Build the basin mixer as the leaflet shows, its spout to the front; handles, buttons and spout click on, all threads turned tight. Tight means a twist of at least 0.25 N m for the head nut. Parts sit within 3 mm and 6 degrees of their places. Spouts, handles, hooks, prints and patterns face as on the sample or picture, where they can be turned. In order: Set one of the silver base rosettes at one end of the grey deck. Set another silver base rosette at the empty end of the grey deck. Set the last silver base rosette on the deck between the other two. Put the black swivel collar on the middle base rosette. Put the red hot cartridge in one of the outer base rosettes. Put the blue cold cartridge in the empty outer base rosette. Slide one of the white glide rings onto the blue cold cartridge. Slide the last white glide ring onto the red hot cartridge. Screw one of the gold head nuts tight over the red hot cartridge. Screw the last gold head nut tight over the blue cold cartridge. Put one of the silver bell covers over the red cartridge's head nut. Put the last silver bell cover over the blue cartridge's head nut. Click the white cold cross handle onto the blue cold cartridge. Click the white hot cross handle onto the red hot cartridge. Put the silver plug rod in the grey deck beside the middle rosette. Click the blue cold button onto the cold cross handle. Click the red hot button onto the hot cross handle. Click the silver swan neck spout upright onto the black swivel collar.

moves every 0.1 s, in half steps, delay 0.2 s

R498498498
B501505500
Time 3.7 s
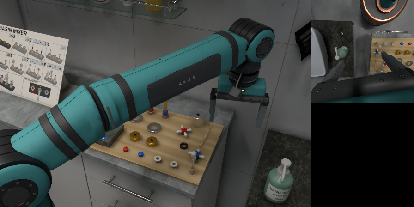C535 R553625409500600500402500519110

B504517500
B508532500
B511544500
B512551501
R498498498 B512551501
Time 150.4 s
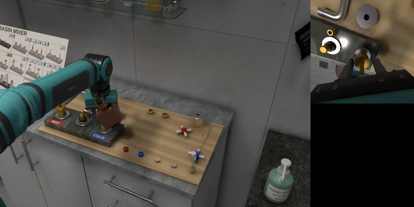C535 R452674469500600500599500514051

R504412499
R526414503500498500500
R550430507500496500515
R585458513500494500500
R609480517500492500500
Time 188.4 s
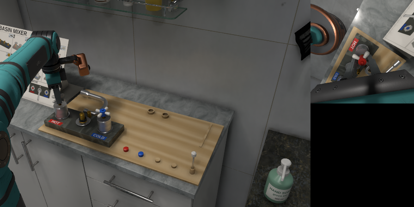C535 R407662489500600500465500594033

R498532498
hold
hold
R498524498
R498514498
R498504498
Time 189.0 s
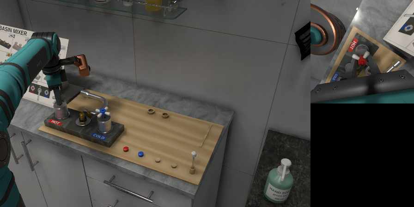C535 R407663489500600501465499594033

R498496498
R498494498
hold
hold
R498494498498500500512
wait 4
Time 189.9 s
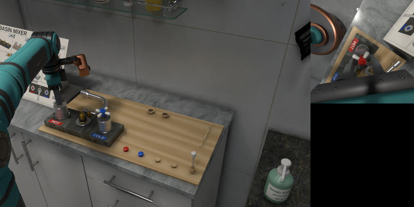C535 R407663489500600500465500594045

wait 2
R502478498
R505458495
R525440484
R550436468
R579442453
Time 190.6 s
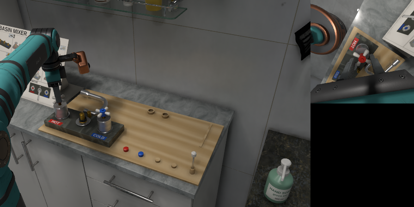C535 R407658489500600500465500594045

R600452440500500500489
R611464434
R615474433
R618480431
R620484432
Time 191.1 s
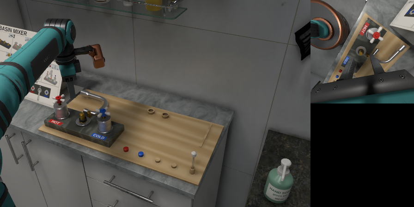C535 R426648478499600500465500594045

R620488430
R620492430
R618494429
R618496429
R620498430
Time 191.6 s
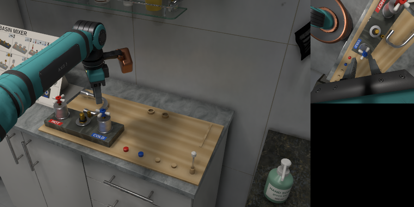C535 R453645464499600500465500594034

R620500430
R620502430
R620506430
R620508432
R620510432
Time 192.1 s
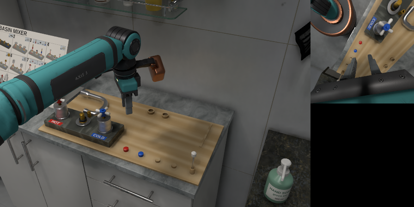C535 R479645449499600500465499594034

R620514432
R618516429
R618520431
R616526431
R611536434
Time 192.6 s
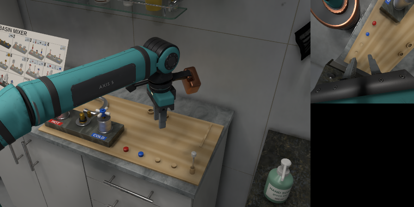C535 R506648435499600500466499594034

R602544439
R577548455
R550546470
R523530486
R507514493
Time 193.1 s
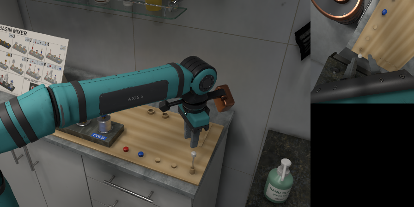C535 R528657423499600500466500594034

hold
hold
hold
R498508500
R498520500
R498536500
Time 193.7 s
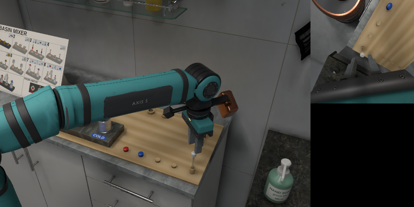C535 R530660422500600500465500594034

R498544498
R498544498
R496536497
hold
R496508499
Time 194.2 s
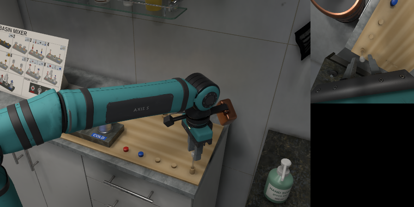C535 R530668422500600500465500594034

R498500500
R498498500502500498466
hold
hold
R498498498500500500500
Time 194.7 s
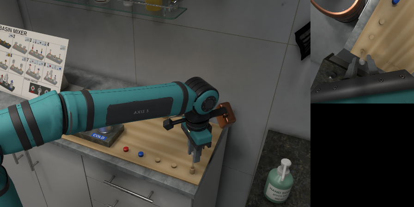C535 R530670422500600500465500594017

hold
hold
hold
R498478498
R498456500
R496424499
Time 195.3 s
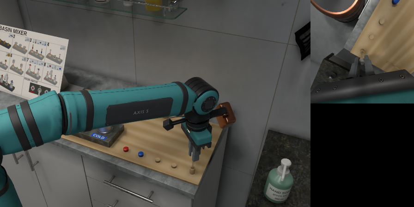C535 R530670422500600500465500594015

R489402504
R471394517
R447400535
R424416552
R410430561
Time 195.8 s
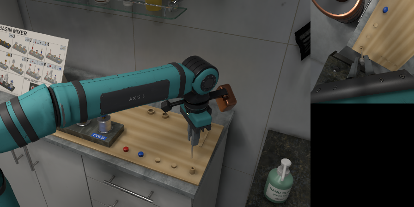C535 R527653423500600500465500594015

R401446568
R396458571
R392468572
R392474574
R391480576
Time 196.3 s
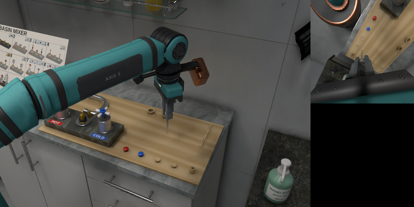C535 R507639438501600500465500594015

R391484576
R389488576
R389492576
R389496576
R391500576
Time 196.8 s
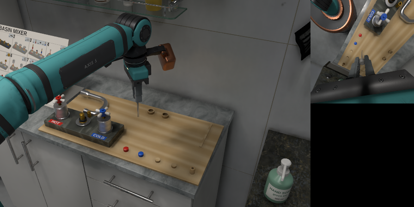C535 R483636454501600500465501594015

R391504576
R391508576
R391512576
R391518576
R394528575
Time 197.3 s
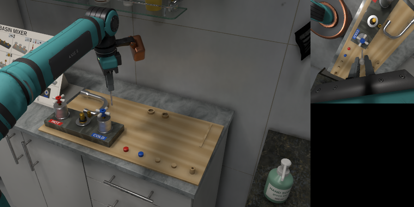C535 R459636471501600500465500594015

R398538571
R415552558
R436564544
R463566524
R484558509
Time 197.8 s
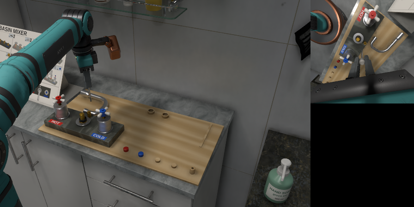C535 R437644486501600500465500594015

R496538501
hold
R500504498
hold
hold
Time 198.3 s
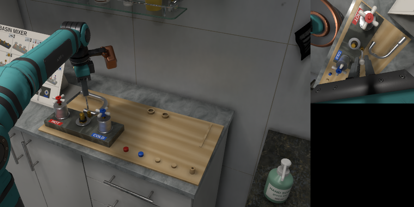C535 R434654488500600500465500594015

R500508500
R500516500
R500522500
R500522498500498500500
R500524498
R500528498
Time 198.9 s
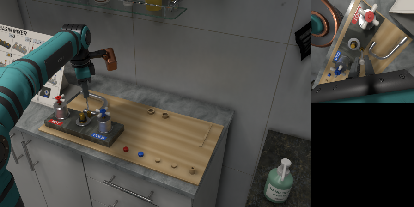C535 R434657488500600500465500594015

R500528498
R500522498
R500514498
hold
hold
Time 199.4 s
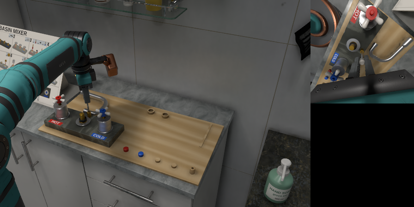C535 R434663488500600500465500594015

hold
R498500498500500500512
hold
hold
R500496498
R500496498
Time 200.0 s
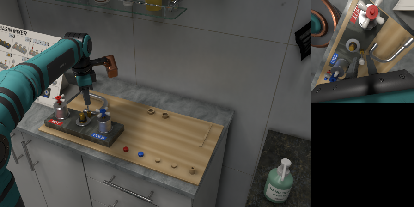C535 R434664488500600500465500594027

hold
hold
hold
R500480498
R501460496
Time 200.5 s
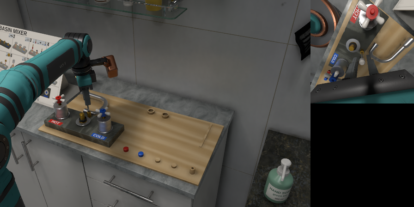C535 R434664488500600500465500594027

R506438491500502500500
R515430482500504500510
R539438464500506500500
R563454442500508500500
R580478425500512500500
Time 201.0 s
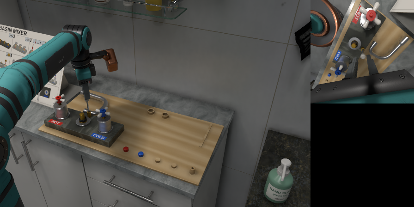C535 R435655487500600500466500594028

R588496416500512500500
R590512416500514500500
R590520414500512500500
R590530416498514498500
R588536416498512498500
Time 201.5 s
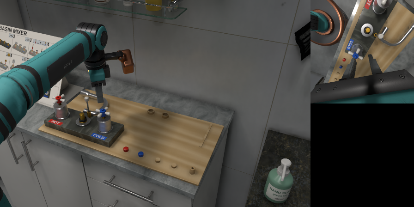C535 R452650472499600500473500596037

R587544418498512498500
R585548419500512498500
R583558421500512498500
R578566426500512498500
R568576435498510498500
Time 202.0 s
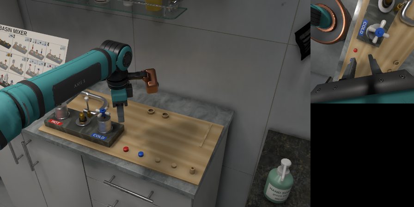C535 R472659455499600500483500599037

R554580447498508498500
R534574465
R515560482
R505536495
R500516498
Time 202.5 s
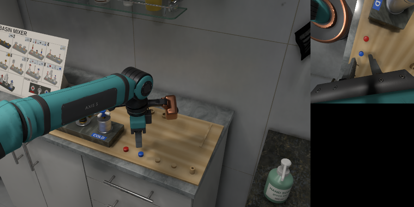C535 R486675442500600500490500600037

hold
hold
hold
R498514498
R498528498
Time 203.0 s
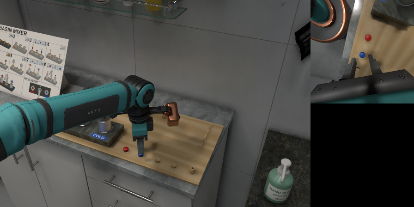C535 R487680442500600500490500600037

R498540498
R498540500
R498526500
hold
R500500498
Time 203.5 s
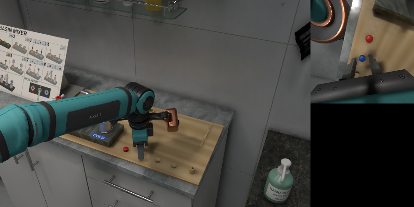C535 R487687442500600500490500600037

R500498498500500500464
hold
hold
hold
hold
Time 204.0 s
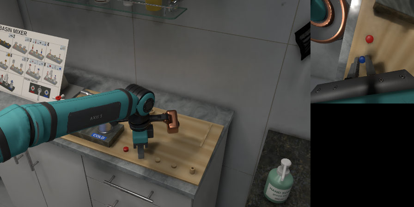C535 R487688442500600500490500600018

hold
R496480499502502500500
R491460505
R477434514500504500500
R463420528500508500500
R448410542500512500500
R436408550500514500500
R430410555500516500500
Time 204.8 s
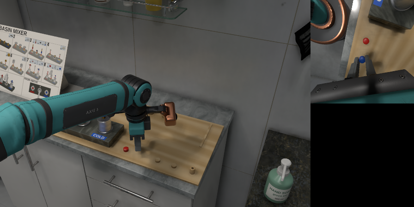C535 R484678444500600500493500600018

R425416558500516502500
R422422561502516502500
R420428563502516502500
R420440563502518502500
R423458560500518502500
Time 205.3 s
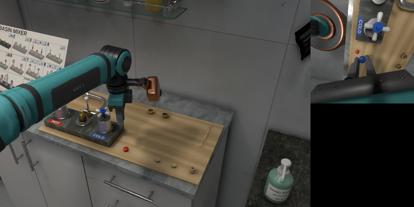C535 R468659456501600500505500600018

R441486547500514502500
R460508530
R480512513502504500500
R491508505
hold
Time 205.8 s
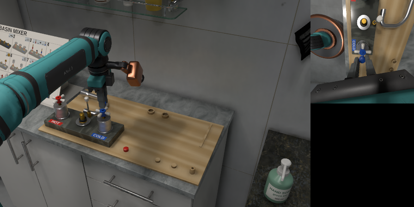C535 R454652468500600500516500599018

hold
hold
R500508498
R498516498
R498522498
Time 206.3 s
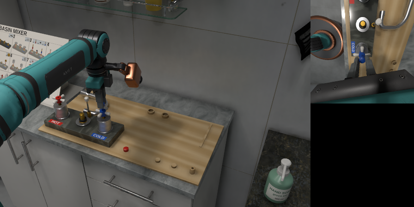C535 R452653469500600500517500599018

R498520498
R500520498
R500522498
R500526498
R500530498
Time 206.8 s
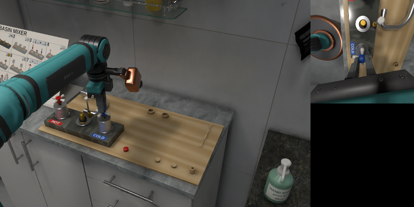C535 R452658468500600500517500599018

hold
R500530498
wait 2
R500520500
R500512500
R500504498
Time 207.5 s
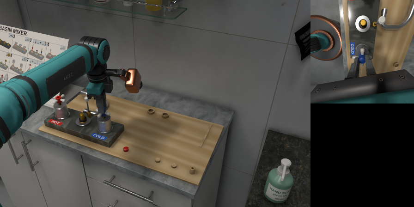C535 R452659468500600501517499599018

R500496498
R500494498500500500500
hold
hold
R500494498500500500512
hold
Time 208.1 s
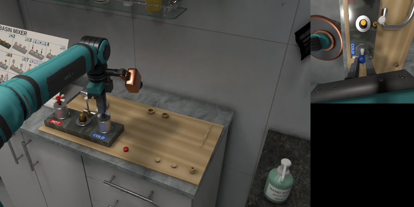C535 R452659468500600500517500599018

hold
hold
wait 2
R498482500
R501466496500500500506
R516460480
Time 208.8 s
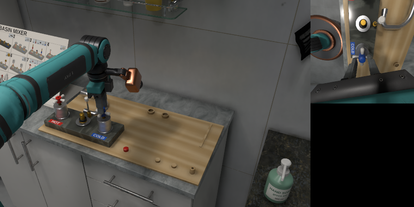C535 R453658468500600500517500599030

R536468460
R560494435
R575520420
R575554420
R567578429
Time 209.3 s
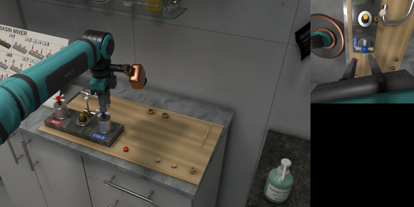C535 R458653463500600500517500599036

R552600444
R537608460
R520596477
R508572487
R501542494
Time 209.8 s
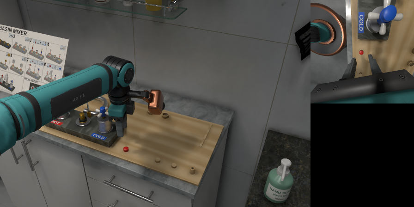C535 R472670449499600500517500599036

hold
hold
hold
R500512498
R500528498
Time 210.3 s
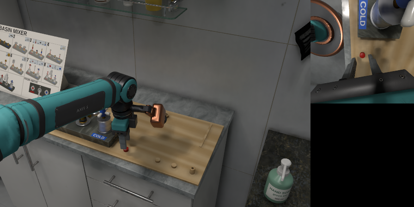C535 R473680448500600500517500599036

R500540500
R498538500
R498526498
hold
hold
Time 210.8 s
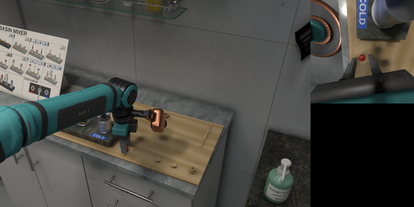C535 R473686448500600500517500599036

R498498498500500500464
hold
hold
hold
hold
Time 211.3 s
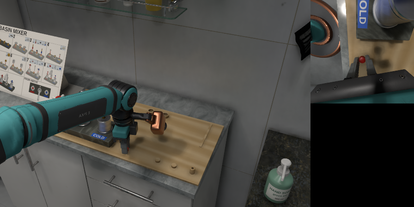C535 R473688448500600500517500599018

hold
R500478500
R498456500
R493422503
R486396508502502500500
R469384517500504500500
R452384528500506500500
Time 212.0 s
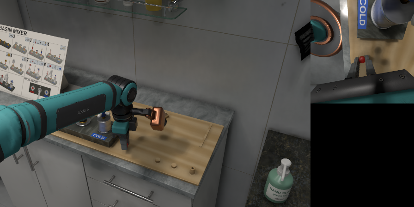C535 R473681448500600500517500599018

R432396543500508500500
R418410553500508500500
R406426559500510502500
R398440563500512502500
R393452567502512502500
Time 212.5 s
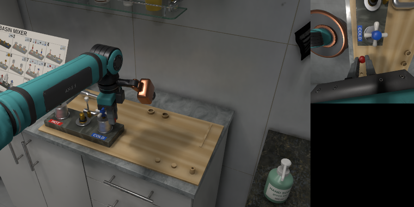C535 R462657455501600500521500598018

R388462570502512502500
R388472572502512502500
R386482571500512502500
R386494571500514502500
R386500571500514502500
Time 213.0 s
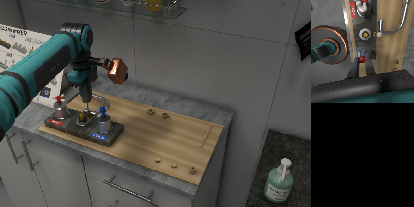C535 R438647470501600500530500595018

R388514570502512502500
R397524565502510502500
R420536549502508502500
R447538533500506502500
R473528516
